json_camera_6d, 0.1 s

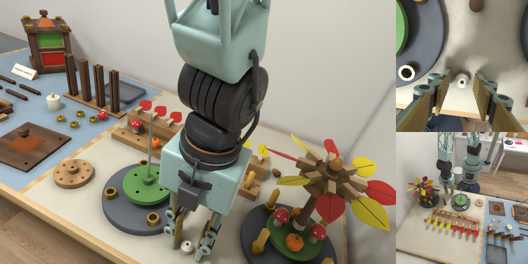R -19 218 518, -15 80 58, 90 35 -26, 43. Camera 512, 15 -80 -58
{"arm": {"position": [-0.019, 0.218, 0.518], "rotation": [0.413, -0.478, 0.775, 0.899, 0.353, -0.261], "gripper": 0.043}}

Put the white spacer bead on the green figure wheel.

{"arm": {"position": [-0.020, 0.223, 0.521], "rotation": [0.421, -0.475, 0.773, 0.895, 0.357, -0.268], "gripper": 0.013}}
